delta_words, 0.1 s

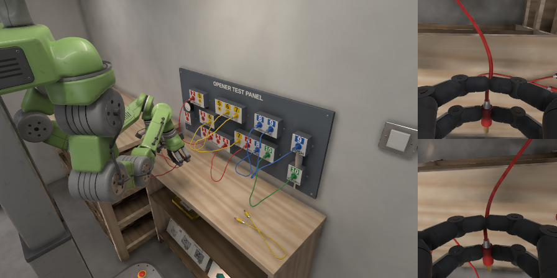R -160 668 921, 21 98 1, -62 13 78, 0, tips 18 -8 131, 18 5 130, -18 11 129, -18 -12 130. L -282 668 1049, 9 99 7, -65 1 76, 0, tips 18 7 130, 18 -5 130, -18 -12 129, -18 11 129. Base. Camera 805, -3 51 86, 100 6 0

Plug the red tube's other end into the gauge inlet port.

R right 0 tipaway 0t500509493i500484490m500486493r500514491 L right 0 tipaway 0t500490493i500515490m500514492r500487493 B500507500
